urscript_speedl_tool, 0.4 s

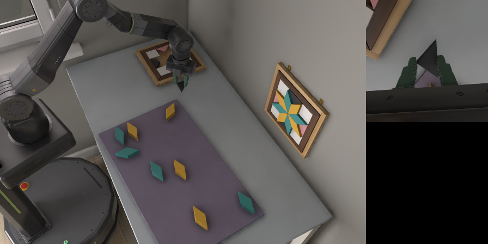R -11 1102 1040, -1 100 -1, 93 0 -36, 33. Base. Camera 1169, 0 80 60, 100 0 0

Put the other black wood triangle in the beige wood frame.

speedl(in_tool([0.286, -0.087, 0.000, -0.01, -0.01, -1.07]), a=5)
rq_move(255)
set_base([0.000, 0.000, 0.000])
